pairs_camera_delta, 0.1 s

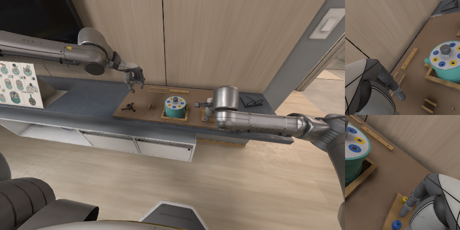R 180 8 605, 0 69 72, 18 -71 68, 16, tips 15 28 134, 16 73 135, 7 47 80, -11 43 71. L -173 -133 569, 0 70 71, -64 54 -54, 19, tips 14 -26 134, 16 -75 135, 7 -47 80, -11 -43 72. Base. Head 9 45. Camera 481, 0 -70 -71

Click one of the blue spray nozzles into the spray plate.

R: position x=+0 y=+3 z=+3 rotation rx=+0.1 ry=+0.0 rz=+0.1 grip=+1 thumb thumb_x=+0 thumb_y=+0 thumb_z=+0 index index_x=+0 index_y=+0 index_z=+0 middle middle_x=+0 middle_y=+0 middle_z=+0 ring ring_x=+0 ring_y=+0 ring_z=+0 | L: position x=+0 y=+0 z=+0 grip=-1 thumb thumb_x=+0 thumb_y=+0 thumb_z=+0 index index_x=+0 index_y=+0 index_z=+0 middle middle_x=+0 middle_y=+0 middle_z=+0 ring ring_x=+0 ring_y=+0 ring_z=+0 | base forward=+0 left=+0 turn_left=+0.0
